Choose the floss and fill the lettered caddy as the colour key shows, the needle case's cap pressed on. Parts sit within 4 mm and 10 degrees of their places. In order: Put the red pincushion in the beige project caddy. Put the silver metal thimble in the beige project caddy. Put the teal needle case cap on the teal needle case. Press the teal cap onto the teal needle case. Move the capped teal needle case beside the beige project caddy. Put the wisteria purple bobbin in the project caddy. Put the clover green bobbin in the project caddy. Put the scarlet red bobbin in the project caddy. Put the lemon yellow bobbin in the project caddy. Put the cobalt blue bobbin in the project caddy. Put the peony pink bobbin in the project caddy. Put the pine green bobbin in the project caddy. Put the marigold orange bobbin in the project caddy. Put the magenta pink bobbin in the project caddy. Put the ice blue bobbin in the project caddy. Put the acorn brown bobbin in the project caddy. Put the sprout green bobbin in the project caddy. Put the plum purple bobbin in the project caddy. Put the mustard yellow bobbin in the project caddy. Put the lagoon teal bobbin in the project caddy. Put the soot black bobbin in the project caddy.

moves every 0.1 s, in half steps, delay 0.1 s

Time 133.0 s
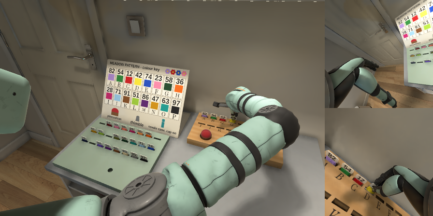C537 R567641424500600509550493587000t512535604i519543605m504545604e551572331 L382571363499600500536500407080t513510603i518411604m503410605e325527304

R498504498
hold
R498498498
hold
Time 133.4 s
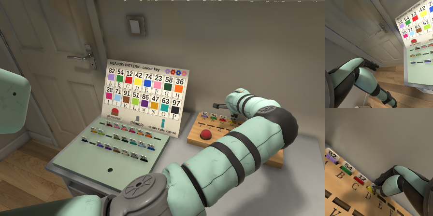C537 R567643424500600508550493587000t512535604i519543605m504545604e551572331 L382571363499600500536500407080t513510603i518411604m503410605e325527304

hold
Rt502513495i498492496m500495498
R498498498t501504499i500497499m500498500
Rt500499500i500501500m500501500
Rt500499500i500501500
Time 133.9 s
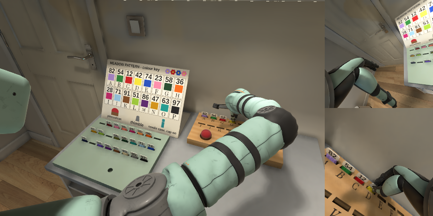C537 R567643424500600508550493587000t512534604i519544605m504545605e551573331 L382571363499600500536500407080t513510603i518411604m503410605e325527304

R498494496t500499500i500502500m500502500
R498490498t500498500i500502500m500503500
R498480498t500494500i500507500m500506500
R494472496t501494500i500507500m500506500
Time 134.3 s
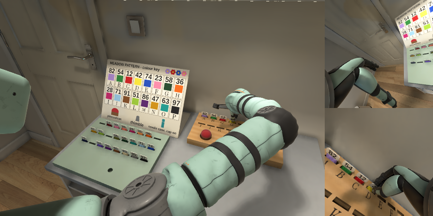C537 R567643424500600508550493587001t512533605i519546606m504547605e551572331 L382571363499600500536500407080t513510603i518411604m503410605e325527304

R483468487m501503501
R470466478i501502500
R446474464t500498500i501501500m501500500
R427484453498498500500t500499500
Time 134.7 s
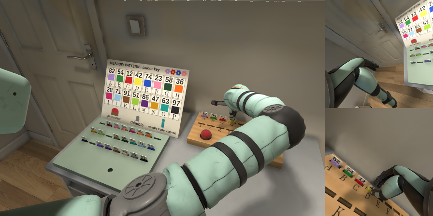C537 R564637422500600509550492587013t513527605i519552605m505552606e552569327 L382571363499600500536500407080t513510603i518411604m503410605e325527304

R415492450496496500500
R407496449
R405496451496498500500
R405496455496496502500
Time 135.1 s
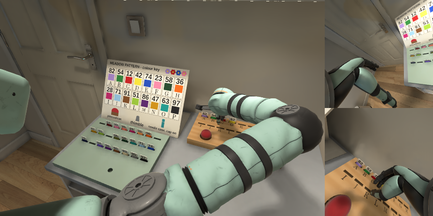C537 R546635412500600508548493587014t513526604i520553605m506552605e554565321 L382571363499600500536500407080t513510603i518411604m503410605e325527304

R405498457496496502500
R403498459496496502500
R400496463496496500500
R398498465494496500500e483506541
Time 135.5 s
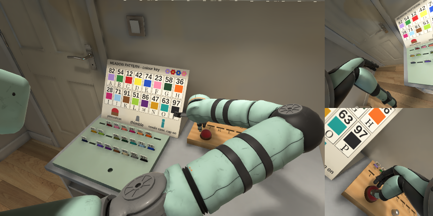C537 R526635403500600506546495589014t513526605i520553605m506552605e554564321 L382571363499600500536500407080t513510603i518411604m503410605e325527304

R398498469494496502500
R398496473496496502500
R400498475496496500500
R399498479496496500500
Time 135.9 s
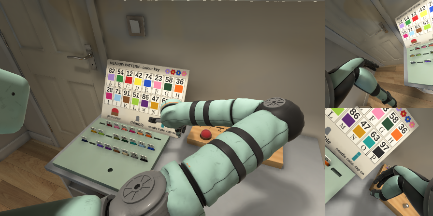C537 R504635396500600503543498590014t513526604i520553605m506552605e550566331 L382571363499600500536500407080t513510603i518411604m503410605e325527304

R407502481
R417506484498498500500e449510563
R433512489
R450516492
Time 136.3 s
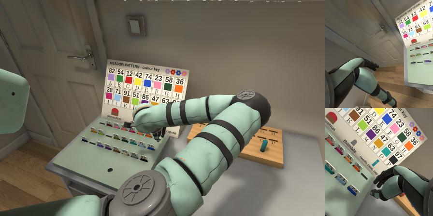C537 R483636393500600501542499591014t513526605i520553605m506552605e540570345 L382571363499600500536500407080t513510603i518411604m503410605e325527304

R470518494
R486514497
R496506498
hold
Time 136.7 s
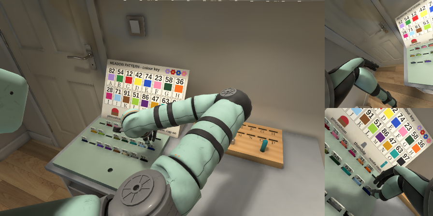C537 R476640392500600500541500591014t513526604i520553605m506552605e535572351 L382571363500600500536500407080t513510603i518411604m503410605e325527304

hold
hold
R500498498
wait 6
R502498498
hold
